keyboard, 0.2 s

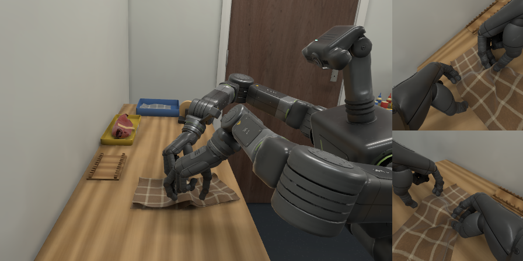R -17 408 786, 18 88 -44, -89 -4 -46, 0, tips 16 39 123, 24 55 125, 1 51 125, -10 43 56, -22 41 51. L 3 394 685, -3 100 4, 100 3 5, 52, tips 15 -13 124, 24 -80 125, 6 -80 125, -10 -40 66, -21 -39 59. Base. Camera 1231, 2 32 95, 100 -6 0

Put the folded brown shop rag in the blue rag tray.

R> a1 r1 k1 q1 L> a1 f4 w5 e1
